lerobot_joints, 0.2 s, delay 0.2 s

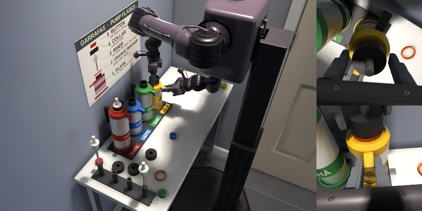R joints 11 35 -96 97 73 -33 34, 374 -115 150, 88 2 -48, 2 -100 0, 17. L joints 89 -17 -128 66 -55 13 -159, 439 -113 201, 0 0 -100, 39 -92 0, 66. Torso joints 938. Base. Camera -156 964 1111, 35 -66 -67, -88 -47 0
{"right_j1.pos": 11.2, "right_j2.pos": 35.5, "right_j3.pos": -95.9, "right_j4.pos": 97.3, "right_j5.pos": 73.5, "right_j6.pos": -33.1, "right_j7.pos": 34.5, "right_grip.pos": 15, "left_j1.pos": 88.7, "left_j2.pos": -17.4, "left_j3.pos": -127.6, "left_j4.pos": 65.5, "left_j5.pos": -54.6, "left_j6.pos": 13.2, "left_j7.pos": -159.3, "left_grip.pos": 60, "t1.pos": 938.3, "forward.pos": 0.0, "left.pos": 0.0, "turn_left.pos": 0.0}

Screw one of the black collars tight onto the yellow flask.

{"right_j1.pos": 11.2, "right_j2.pos": 35.5, "right_j3.pos": -95.8, "right_j4.pos": 97.3, "right_j5.pos": 73.3, "right_j6.pos": -33.3, "right_j7.pos": 34.6, "right_grip.pos": 0, "left_j1.pos": 82.8, "left_j2.pos": -14.1, "left_j3.pos": -118.2, "left_j4.pos": 63.2, "left_j5.pos": -63.0, "left_j6.pos": 5.1, "left_j7.pos": -123.7, "left_grip.pos": 60, "t1.pos": 938.2, "forward.pos": 0.1, "left.pos": -0.1, "turn_left.pos": 0.0}
